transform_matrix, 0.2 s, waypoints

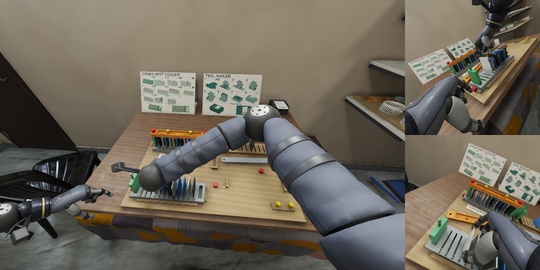R 489 117 919, 8 29 -95, 97 -26 0, 34, tips 15 12 124, 15 78 125, 6 45 63, -10 43 56, -22 41 51. L 436 315 882, 2 -43 -90, -69 65 -32, 47, tips 15 -4 124, 15 -88 126, 6 -43 74, -10 -40 66, -22 -39 59. Base. Head -10 41. Camera 133 -15 1437, 74 -13 -66, -18 -98 0
right matrix: 0.246 0.966 0.076 0.489 0.922 -0.257 0.288 0.117 0.298 -0.001 -0.955 0.919; gripper: 0.034; thumb: 0.015 0.012 0.124; index: 0.015 0.078 0.125; middle: 0.006 0.045 0.063; ring: -0.010 0.043 0.056; little: -0.022 0.041 0.051
left matrix: -0.726 -0.687 0.021 0.436 -0.628 0.650 -0.428 0.315 0.281 -0.325 -0.903 0.882; gripper: 0.047; thumb: 0.015 -0.004 0.124; index: 0.015 -0.088 0.126; middle: 0.006 -0.043 0.074; ring: -0.010 -0.040 0.066; little: -0.022 -0.039 0.059
base: 0.000 0.000 0.000
head: -0.178 0.721

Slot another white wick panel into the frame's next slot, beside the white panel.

right matrix: 0.246 0.966 0.075 0.488 0.922 -0.257 0.288 0.117 0.298 -0.001 -0.955 0.914; gripper: 0.019; thumb: 0.016 0.025 0.123; index: 0.016 0.067 0.124; middle: 0.006 0.045 0.062; little: -0.021 0.041 0.052
left matrix: -0.726 -0.687 0.021 0.436 -0.628 0.650 -0.428 0.315 0.280 -0.324 -0.903 0.882; index: 0.015 -0.089 0.125; middle: 0.006 -0.044 0.073; little: -0.021 -0.039 0.059
